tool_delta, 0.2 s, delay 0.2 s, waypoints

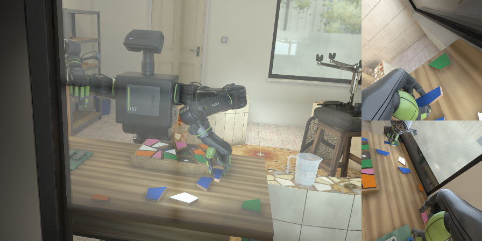R -359 315 1271, 0 100 0, 51 0 -86, 24, tips 16 20 125, 15 73 126, 7 43 74, -10 41 66, -22 39 59. L 152 484 1070, 1 100 -1, -99 1 15, 11, tips 15 -27 124, 16 -62 125, 7 -44 67, -9 -40 59, -21 -40 53. Base. Camera 559, 1 28 96, 100 -5 0

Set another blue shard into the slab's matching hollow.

R499501500500501500499t500500500i500499500m500500500r500500500l500500501 L388523482500499478489t501489497i502511497m500500497r500499499l500499498 B499500500
